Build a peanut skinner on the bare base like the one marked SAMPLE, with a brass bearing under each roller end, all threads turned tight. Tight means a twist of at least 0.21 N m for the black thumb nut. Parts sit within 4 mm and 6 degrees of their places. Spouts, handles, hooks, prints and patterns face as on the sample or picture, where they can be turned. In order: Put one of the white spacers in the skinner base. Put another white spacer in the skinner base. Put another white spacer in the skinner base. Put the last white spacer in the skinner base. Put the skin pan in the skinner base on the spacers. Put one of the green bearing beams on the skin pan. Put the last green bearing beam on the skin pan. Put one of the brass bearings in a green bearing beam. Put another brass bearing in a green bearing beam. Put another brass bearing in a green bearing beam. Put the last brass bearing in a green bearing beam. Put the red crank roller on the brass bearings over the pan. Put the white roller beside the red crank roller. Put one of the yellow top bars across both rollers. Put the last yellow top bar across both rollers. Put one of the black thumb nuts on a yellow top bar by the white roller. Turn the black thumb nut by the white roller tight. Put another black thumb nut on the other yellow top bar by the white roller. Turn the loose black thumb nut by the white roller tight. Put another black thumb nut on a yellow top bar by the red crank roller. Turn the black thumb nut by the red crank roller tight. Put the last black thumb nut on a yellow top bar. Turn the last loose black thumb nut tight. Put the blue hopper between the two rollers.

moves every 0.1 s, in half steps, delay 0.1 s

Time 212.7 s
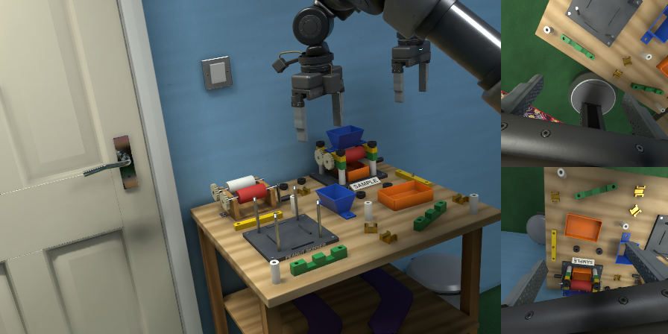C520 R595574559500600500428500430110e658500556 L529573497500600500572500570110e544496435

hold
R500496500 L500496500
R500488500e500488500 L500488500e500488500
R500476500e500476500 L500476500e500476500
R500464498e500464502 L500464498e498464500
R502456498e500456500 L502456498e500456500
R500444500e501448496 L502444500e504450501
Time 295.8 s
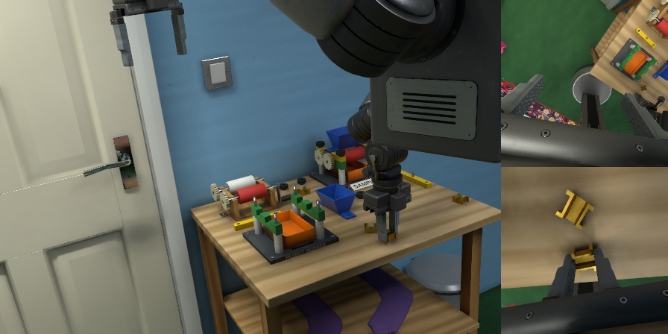C520 R567646515500600500586500551027e595549562 L453524483500600500572500570110e468446421

R470426508500506500500e465442513
R450414516500506498500
R436414521498506498500
R423420527500506500500
R416428529500506500500
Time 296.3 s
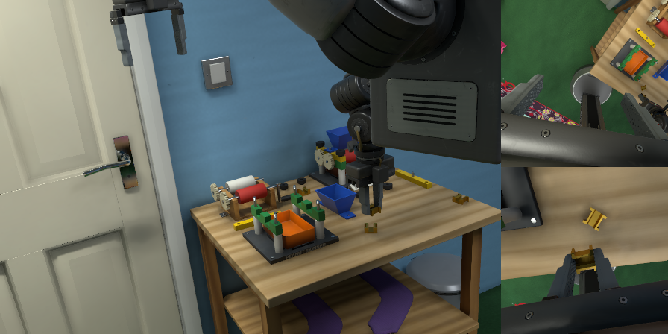C520 R552626520500600500588500547027e586533564 L453524483500600500572500570110e468447421

R409438532500506500500
R405446533500506500500e448436485
R401464534500508500500e441440477
R401484534502506500500e443460472
R417512527502506500500e457494472
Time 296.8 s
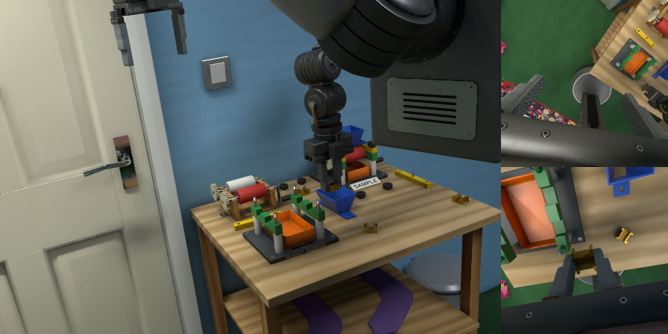C520 R529617528501600500591499542027e573520560 L453524483500600500572500570110e468447421

R445536519e470526475
R475548511500504502500e491544486
R493542505500502502500
R502528500
hold
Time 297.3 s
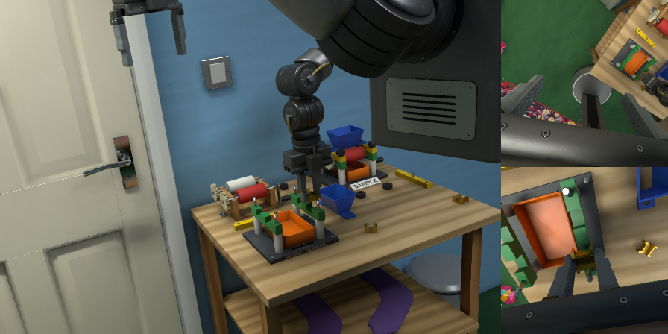C520 R524625530500600500592500540027e569527556 L453524483500600500572500570110e468446421

R500504498
hold
hold
R502502502
R502504502
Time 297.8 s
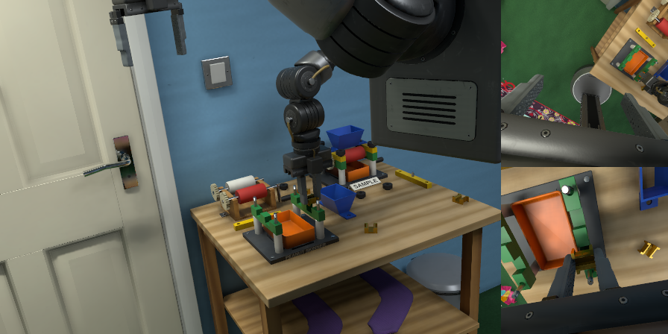C520 R524626530500600500592500540027e569527556 L453524483500600500572500570110e468447421

R502508500
R500512500
R500518500
R500522500
R500522498
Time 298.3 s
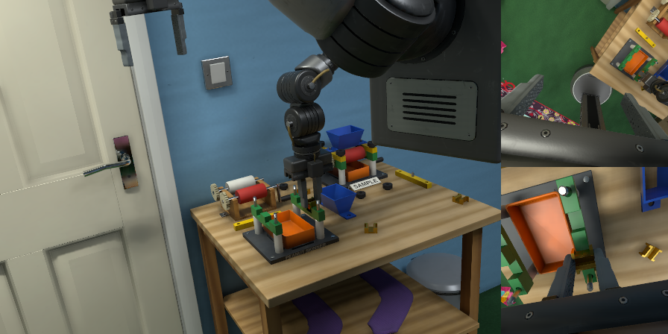C520 R524630530500600500592500540027e569530555 L453524483500600500572500570110e468447421

R500516498
R500508500
hold
R500500500
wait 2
R500500500500500500523
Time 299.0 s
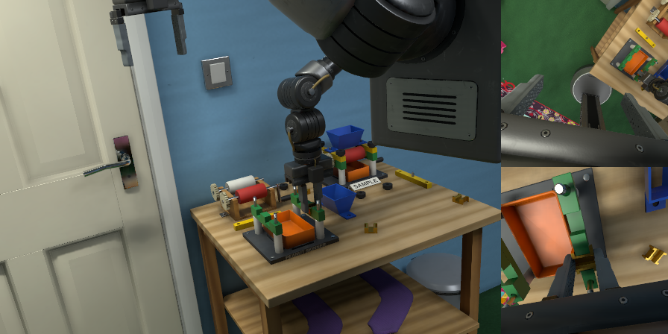C520 R524632530500600500592500540027e569531555 L453524483500600500572500570110e468446421

hold
hold
hold
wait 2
R500488500500498500500
R500468500500494500500
